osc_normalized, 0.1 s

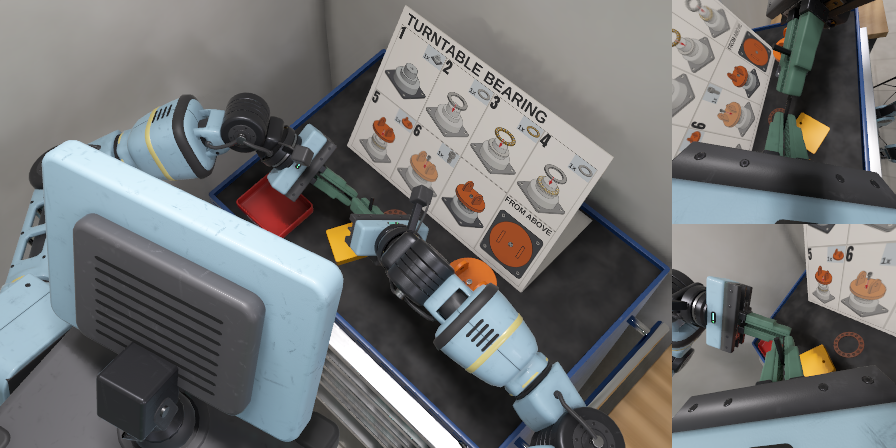R 474 26 164, 44 75 -50, 62 -65 -43, 5. L 492 65 138, 14 -75 -65, -87 21 -44, 4. Base. Camera -36 -322 1332, 35 28 -89, 53 -85 -6

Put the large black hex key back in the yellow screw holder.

[-0.001, 0.005, 0.002, 0.001, -0.005, 0.009, 0.46, 0.000, 0.000, 0.000, -0.002, 0.003, -0.010, 1.00, 0.000, 0.000, 0.000]
